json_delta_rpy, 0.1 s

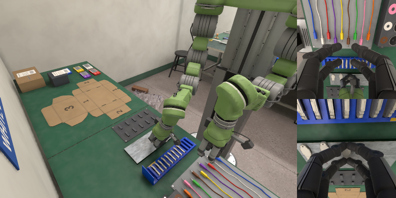R 529 -54 32, 0 -27 -96, 100 0 0, 0, tips 19 -5 146, 18 7 147, -18 6 147, -18 -6 147. L 505 174 163, 0 0 -100, 100 1 0, 18, tips 18 17 147, 18 -17 147, -18 -17 146, -18 17 146. Base. Camera 897 277 636, -55 -60 -59, -75 66 2

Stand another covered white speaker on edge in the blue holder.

{"right": {"position": {"x": -0.1, "y": -8.7, "z": 0.1}, "thumb": {"thumb_x": 0.0, "thumb_y": 1.0, "thumb_z": 0.1}, "index": {"index_x": 0.0, "index_y": -1.0, "index_z": -0.3}, "middle": {"middle_x": 0.0, "middle_y": -1.0, "middle_z": -0.3}, "ring": {"ring_x": 0.0, "ring_y": 1.0, "ring_z": -0.3}}, "left": {"position": {"x": 0.2, "y": -0.4, "z": 0.2}}}
